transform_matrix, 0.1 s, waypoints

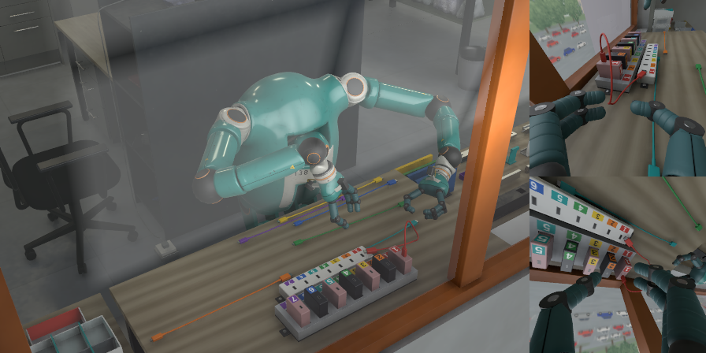R 511 -138 204, 22 37 -90, -50 83 22, 45, tips 0 -32 146, 12 31 147, -12 31 147. L 524 119 105, 35 -86 -37, -94 -32 -16, 30, tips 0 25 130, 12 -23 131, -12 -23 131. Base. Camera 1543 -1010 1233, -72 42 -55, 53 85 -4
right matrix: -0.836 -0.504 0.218 0.511 -0.406 0.835 0.372 -0.138 -0.369 0.223 -0.902 0.204; gripper: 0.045; thumb: 0.000 -0.032 0.146; index: 0.012 0.031 0.147; middle: -0.012 0.031 0.147
left matrix: -0.018 -0.936 0.352 0.524 -0.396 -0.317 -0.862 0.119 0.918 -0.155 -0.365 0.105; gripper: 0.030; thumb: 0.000 0.025 0.130; index: 0.012 -0.023 0.131; middle: -0.012 -0.023 0.131
base: 0.000 0.000 0.000

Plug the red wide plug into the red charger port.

right matrix: -0.838 -0.500 0.218 0.511 -0.401 0.836 0.373 -0.137 -0.369 0.225 -0.902 0.204
left matrix: -0.018 -0.936 0.352 0.531 -0.394 -0.317 -0.862 0.112 0.919 -0.154 -0.364 0.098; gripper: 0.025; thumb: 0.000 0.023 0.129; index: 0.012 -0.022 0.131; middle: -0.012 -0.021 0.130
